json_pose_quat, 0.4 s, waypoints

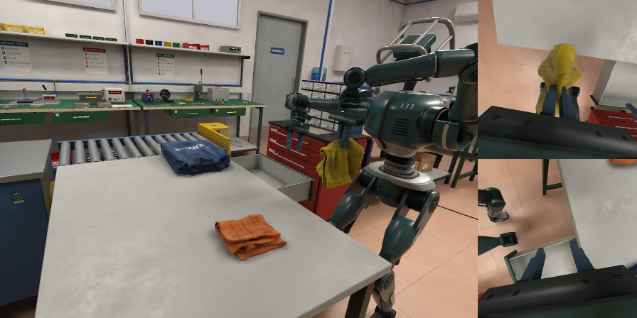R 422 -212 956, 25 24 -94, 97 -5 24, 49. L 477 69 1060, 0 0 -100, -9 -100 0, 8. Base. Camera 1206 616 1274, -49 -81 -33, -86 50 6
{"right": {"position": [0.422, -0.212, 0.956], "rotation": [0.002, 0.705, 0.688, 0.175], "gripper": 0.049}, "left": {"position": [0.477, 0.069, 1.060], "rotation": [0.001, -0.999, 0.043, -0.002], "gripper": 0.008}, "base": [0.000, 0.000, 0.000]}

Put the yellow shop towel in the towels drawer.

{"right": {"rotation": [0.002, 0.703, 0.689, 0.176]}, "left": {"position": [0.477, 0.067, 1.060], "rotation": [0.001, -0.999, 0.044, 0.000], "gripper": 0.005}, "base": [0.000, -0.039, 0.000]}
